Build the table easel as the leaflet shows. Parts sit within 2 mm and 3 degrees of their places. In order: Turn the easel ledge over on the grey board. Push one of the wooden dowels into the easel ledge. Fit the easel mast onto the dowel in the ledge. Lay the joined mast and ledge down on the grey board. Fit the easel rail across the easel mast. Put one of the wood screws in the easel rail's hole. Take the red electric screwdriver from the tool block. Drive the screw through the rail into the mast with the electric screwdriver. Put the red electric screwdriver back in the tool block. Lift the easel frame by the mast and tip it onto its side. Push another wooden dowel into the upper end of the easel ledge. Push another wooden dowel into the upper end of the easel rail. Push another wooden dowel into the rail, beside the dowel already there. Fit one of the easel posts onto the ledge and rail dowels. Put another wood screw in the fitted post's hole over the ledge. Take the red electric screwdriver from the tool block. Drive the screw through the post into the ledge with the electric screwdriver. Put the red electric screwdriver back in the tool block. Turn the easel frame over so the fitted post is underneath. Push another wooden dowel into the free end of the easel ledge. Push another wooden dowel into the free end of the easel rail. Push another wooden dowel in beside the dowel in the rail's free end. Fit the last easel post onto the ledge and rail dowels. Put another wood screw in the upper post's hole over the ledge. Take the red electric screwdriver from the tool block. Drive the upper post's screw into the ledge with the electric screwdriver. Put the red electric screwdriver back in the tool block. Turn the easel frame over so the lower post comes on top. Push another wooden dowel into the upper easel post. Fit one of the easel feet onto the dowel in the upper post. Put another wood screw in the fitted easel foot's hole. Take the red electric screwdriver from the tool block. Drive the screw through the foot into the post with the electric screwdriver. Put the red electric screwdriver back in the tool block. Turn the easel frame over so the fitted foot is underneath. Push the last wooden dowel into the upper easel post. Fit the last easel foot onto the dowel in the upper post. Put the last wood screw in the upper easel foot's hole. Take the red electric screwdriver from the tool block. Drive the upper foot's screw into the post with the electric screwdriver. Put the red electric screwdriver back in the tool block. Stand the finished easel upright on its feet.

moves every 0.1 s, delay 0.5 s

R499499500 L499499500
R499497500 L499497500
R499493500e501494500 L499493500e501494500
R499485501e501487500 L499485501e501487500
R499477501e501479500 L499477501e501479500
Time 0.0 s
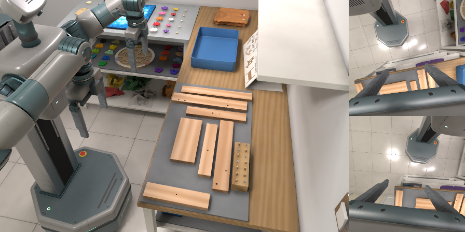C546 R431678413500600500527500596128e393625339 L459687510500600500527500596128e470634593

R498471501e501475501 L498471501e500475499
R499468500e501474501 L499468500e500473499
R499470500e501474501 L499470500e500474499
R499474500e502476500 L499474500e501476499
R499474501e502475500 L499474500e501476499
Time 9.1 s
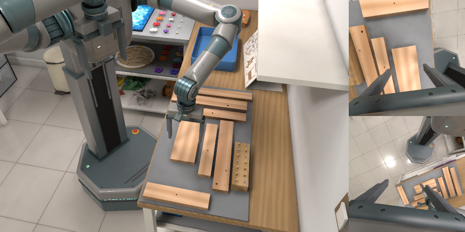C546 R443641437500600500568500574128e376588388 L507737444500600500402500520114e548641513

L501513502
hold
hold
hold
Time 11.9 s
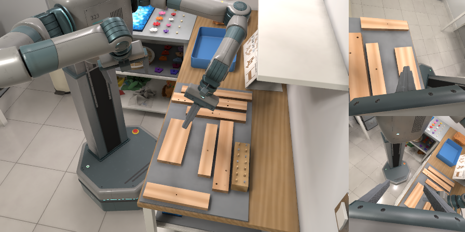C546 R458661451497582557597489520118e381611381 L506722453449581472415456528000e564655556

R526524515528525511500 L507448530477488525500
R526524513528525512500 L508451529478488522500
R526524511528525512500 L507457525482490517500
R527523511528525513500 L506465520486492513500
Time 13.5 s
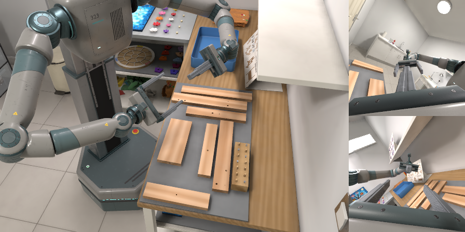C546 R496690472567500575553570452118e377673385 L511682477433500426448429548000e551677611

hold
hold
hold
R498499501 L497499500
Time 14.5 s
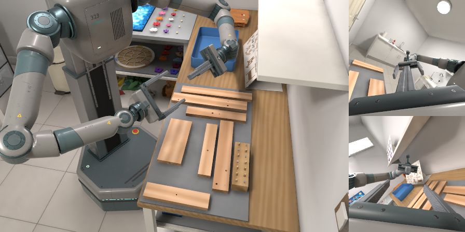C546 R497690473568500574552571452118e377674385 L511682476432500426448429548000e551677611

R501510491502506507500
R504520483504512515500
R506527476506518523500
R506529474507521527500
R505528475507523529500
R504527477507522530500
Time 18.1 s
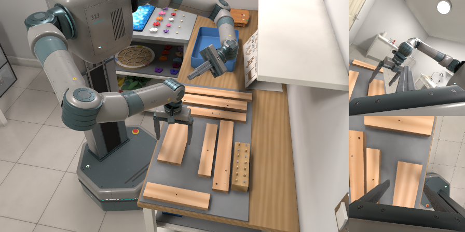C546 R495740443500600500402500522118e432645393 L511682477432500426448429548000e551677611

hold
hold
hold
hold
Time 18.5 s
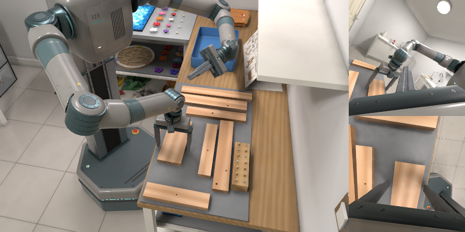C546 R495751443500600500403500522118e433651394 L511682476432500426448429548000e551677611

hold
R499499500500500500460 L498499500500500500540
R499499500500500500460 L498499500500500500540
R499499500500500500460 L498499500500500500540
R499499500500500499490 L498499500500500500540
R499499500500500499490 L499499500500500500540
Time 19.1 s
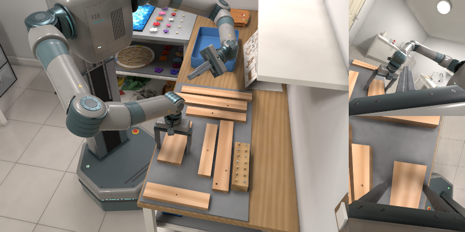C546 R495752443500600500403500522118e433652394 L511682476432500426448429548000e551677611

R499499500500500500490 L499499500500500500538
R499499500500500500500
L498499500
R499493500
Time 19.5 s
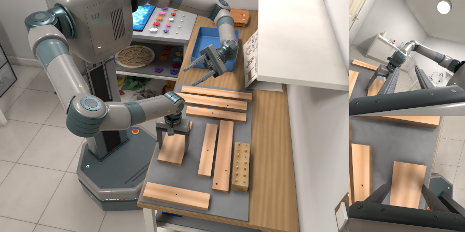C546 R495752443500600500403500522100e433652394 L511682476432500426448429548080e551677611

R499481500
R496468502506504499500
R491459505516511497500
R486459509525517496500 L498503505
R484462512530521495500e439505475 L496510514499501499500
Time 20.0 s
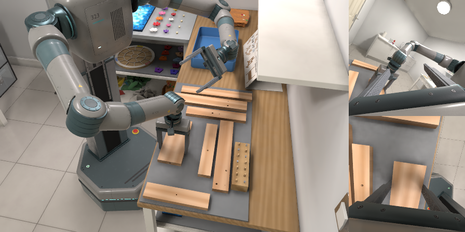C546 R495752443500600500402500522100e433652394 L511682476432499426448429548118e551677611

R484467516532521494500e436513479 L497517523
R487470521533521494500e437519484 L499521529
R491471524533520494500e442525490 L498519523500500500500
R494471527534520495500e448528495 L493512510501499500500
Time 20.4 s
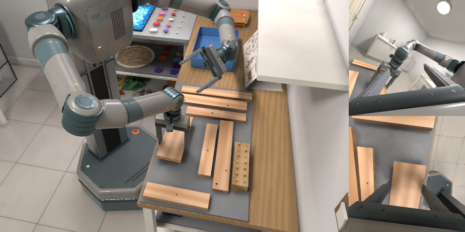C546 R493742444502600510404499529100e423648389 L511682477432499426448429548118e551677611

R498470528534520495500 L490506499
R502469530534519495500 L492501495
R505468532534519495500
R508468535534518495500
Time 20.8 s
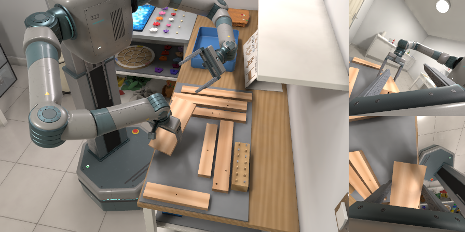C546 R489731449515589544414489550100e402653382 L511688484432499427448430549118e547678618

R511467537534519495500
R513466538534518495500
R513465536533518496500
R513466535532517496500e486550524
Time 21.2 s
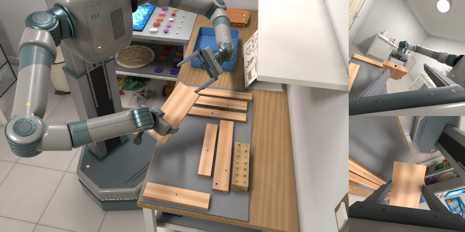C546 R488721459532564569426471561100e387664382 L508690484433500426448429548118e547679618

R511468531529515497500e488547525
R507472525524512497500e491542525
R504479517517508498500
R501488510
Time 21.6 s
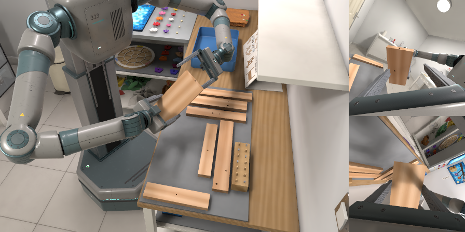C546 R492710472552532580439449560100e379679387 L508690484433500426448429548118e547678618

R500495504504502499500
hold
hold
R498498501
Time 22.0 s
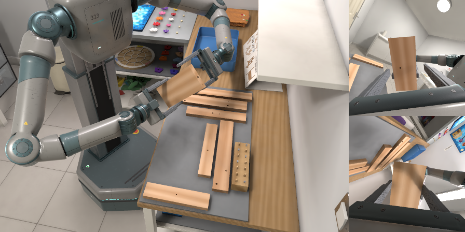C546 R496700482566504575447432550100e375693395 L508690484433500426448429548118e547678618

hold
hold
hold
L492500493
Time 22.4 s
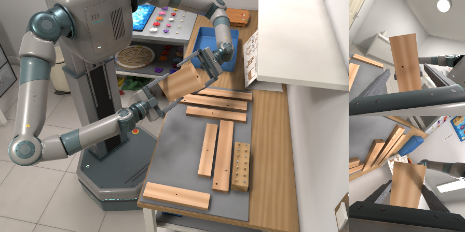C546 R497698483568500573448429548100e374695397 L508690484433500426448429548118e547679618

L485499487500501500500
L480499481e506507479
L480499481e506506479
L483499483e505506482
L486499487
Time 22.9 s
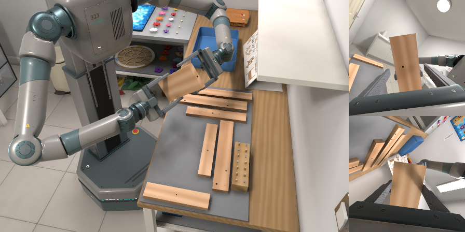C546 R496698483568500573448429548100e374695396 L508690484433500426448429548118e547679618

L491499493
L495499497500500499500
hold
hold
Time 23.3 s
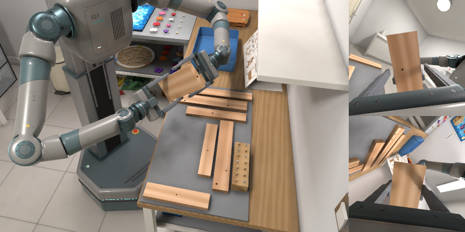C546 R496698483568500573448429548100e374695397 L502690477432500427448429548118e549681611

hold
L499499501500500500460
L499499501500500500460
L499499501500500500460
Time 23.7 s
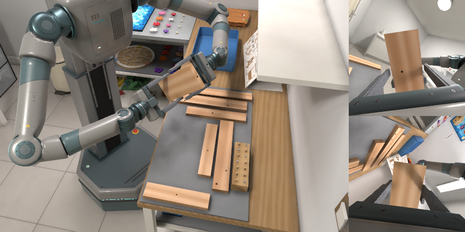C546 R496698483568500573448429548100e374695396 L500690475432500427448430548118e549682609

L499499500500500500490
L499499500500500500490
L499499500500500500490
hold
hold
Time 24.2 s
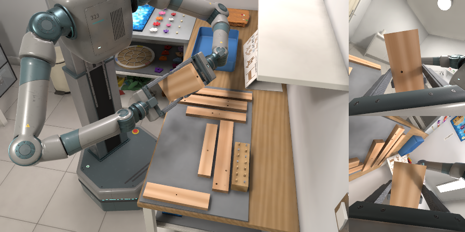C546 R496698483568500573448429548100e374695396 L500690475432500427448429548100e549682609

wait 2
R498499500499500500520
hold
R498499499
R496499497 L499499501
R487499488 L502499505
R475501479 L506500509501501499500
R461508479 L507508510507505495500
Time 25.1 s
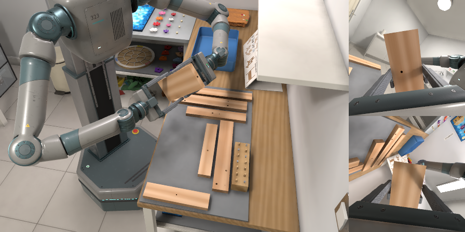C546 R496698483568500573448429548120e374695396 L500690475432500427448429548100e549682609

R450517487 L506518506515510490500
R446526503e445509521 L502531496521513485500
R447532516e450511525 L498540486524513481500
R451534525e456511526 L493546478524511477500
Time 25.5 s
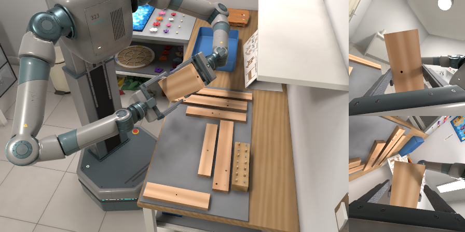C546 R493698480568500573448429548120e369694396 L501691477432501427448429548100e549681610

R455533526e461510526 L492547474523509474500
R461528523e467507522 L491547472522507472500
R468521517e474505518 L492545470521505471500
R480512510e485502510 L493544470521503470500
